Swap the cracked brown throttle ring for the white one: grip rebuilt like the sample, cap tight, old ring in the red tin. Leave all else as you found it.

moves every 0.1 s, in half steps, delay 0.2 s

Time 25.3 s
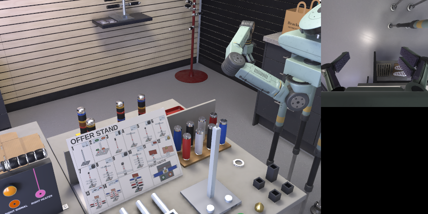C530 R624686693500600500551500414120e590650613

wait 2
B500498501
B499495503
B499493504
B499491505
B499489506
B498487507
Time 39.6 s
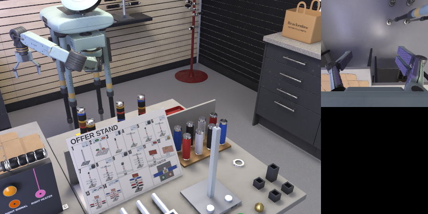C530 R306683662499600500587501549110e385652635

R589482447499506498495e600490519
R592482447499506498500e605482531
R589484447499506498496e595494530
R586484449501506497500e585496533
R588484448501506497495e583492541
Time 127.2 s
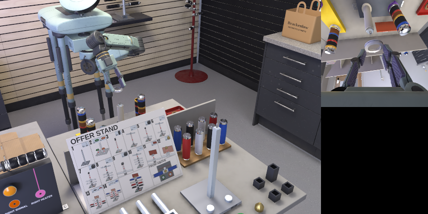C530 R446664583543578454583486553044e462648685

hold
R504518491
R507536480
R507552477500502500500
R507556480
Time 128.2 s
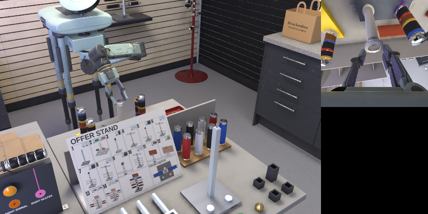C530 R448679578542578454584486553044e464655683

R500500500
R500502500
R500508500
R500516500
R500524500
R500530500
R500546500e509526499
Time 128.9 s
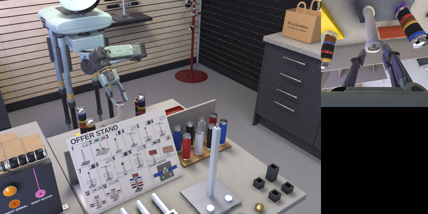C530 R448682578542578454584486553044e465656683

R500564500e512538497
R500578500
R500586500
R500586500
R498584501
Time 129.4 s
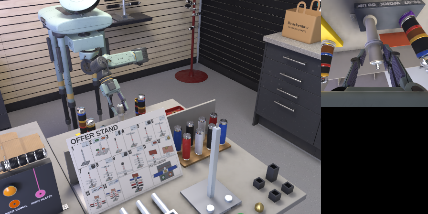C530 R448696578542578454584486553044e467664683

R499562503
R501542502501500502518
R500520500
R500506500
hold
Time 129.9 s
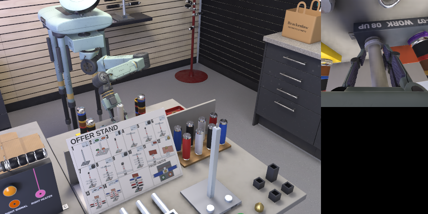C530 R447715578542578454584486553044e470672683

hold
hold
hold
hold
R490494518
R478488537e506496518
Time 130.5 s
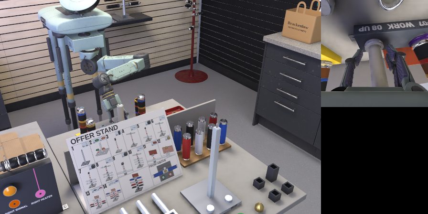C530 R447715578542578454584486553062e470672683

R471482552e508494525
R470486560e510492532
R478496572498500504500e516504551
R490508576495500508500
R499514568496500509500
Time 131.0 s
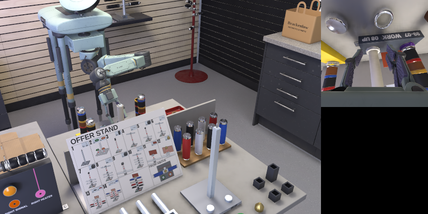C530 R441712591542578453584487553062e471670689

R500512554497500507500
R500508531
hold
hold
hold
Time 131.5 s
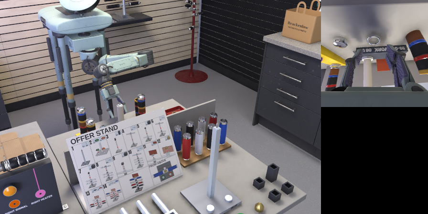C530 R440715604538578450585493553062e475674704

R506520490501500502495
R510538482501500502494
R510542485
R503534493
R502518499
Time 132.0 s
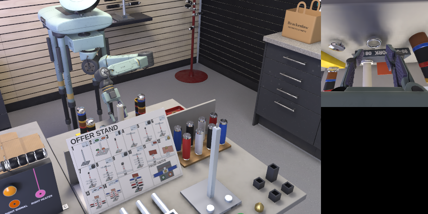C530 R442720602537579451585493553056e475676703

R500506500
hold
R500500500500500500479
hold
hold
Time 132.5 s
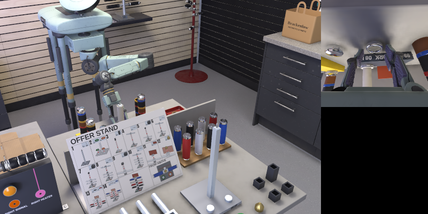C530 R442723601537579451585493553056e475678702

hold
hold
hold
R500500500500500500492
hold
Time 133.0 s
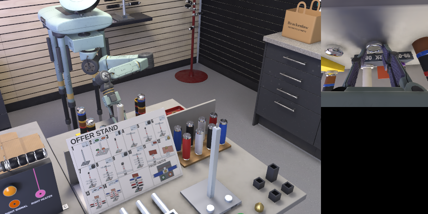C530 R442723601537579451585493553041e475678702

hold
R500500500500500500504
hold
hold
R500476500
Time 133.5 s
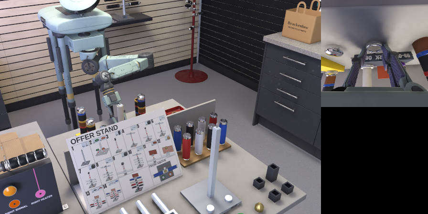C530 R442723601537579451585493553041e475678702

R500450500
R500428500e495468499
R500414500e493466497
R500406500
R502402499
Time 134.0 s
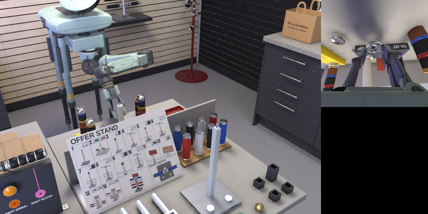C530 R442712601537579451585493553041e475674702

R500402493
R502402485
R507412465e482462469
R512426446e479470454
R515446428
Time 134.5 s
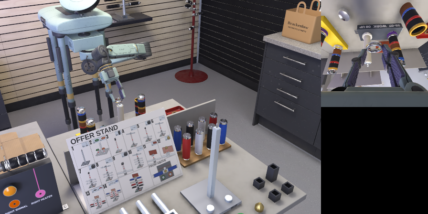C530 R442685599537579451585493553041e472661701

R517458420
R515482435
R511500456
R507520477
R502534492
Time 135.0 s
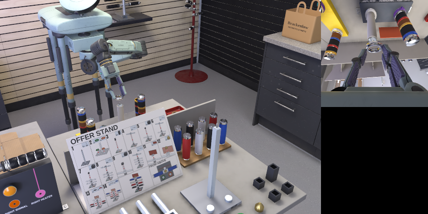C530 R446674582537579452585493553041e466654687

R501528497
hold
hold
hold
R500508500
R498516501
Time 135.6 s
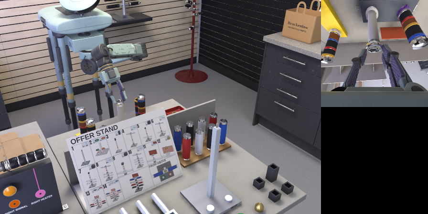C530 R447679579537579451585493553041e466657685

R500524500
R500528500
R500542500e509526499
R500560500
R500574500
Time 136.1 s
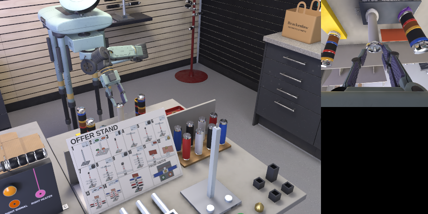C530 R447684579537579451584493553041e467659686

R498582501
R498582501
R500580500
R500562500
R498542501500500500517e505524501
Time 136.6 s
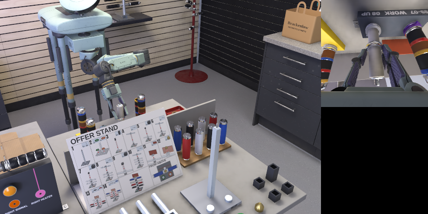C530 R447703579538579451584493553041e470668686

R498518501e503514501
R500504500e501508497
Re501500502
hold
hold
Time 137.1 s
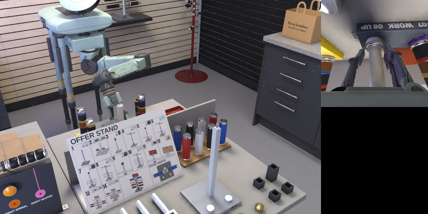C530 R447713579537579451584493553056e471673686

R500500500
hold
hold
R488494519
R477486539
R470482555
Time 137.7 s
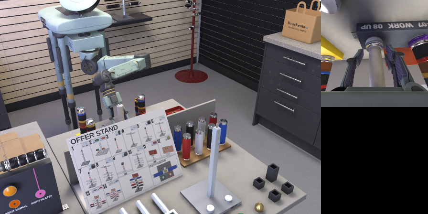C530 R447713580537579451584493553058e471673686

R469482565500502500500e511494538
R477492579500506500500
R490502588501508502500
R495508594499510503500
R498510594499510503503
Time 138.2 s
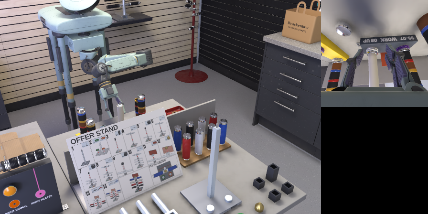C530 R439709597536578449586493551058e473671696

R504510596501512502500e507530610
R514512594501512502500e500540621
R534514584500514504500e488554633
R554516575500514504500e476562635
R573516556499514503500e468562622
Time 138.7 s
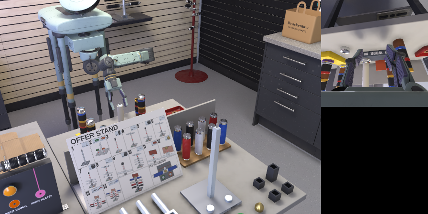C530 R441712623529578445591495541061e476677725

R583516537501514502500e468552594
R577516519501510502500e475538559
R561510508500506500500e485524533
R533504504500504500500e493516511
Re498502504
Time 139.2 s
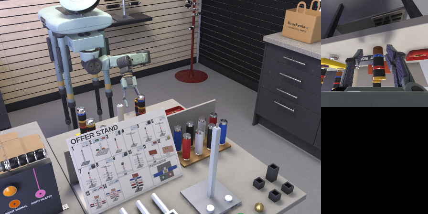C530 R459716634521579442595497531061e468692753

hold
R500500500
R501502495
R506510478
R512518458500500500496
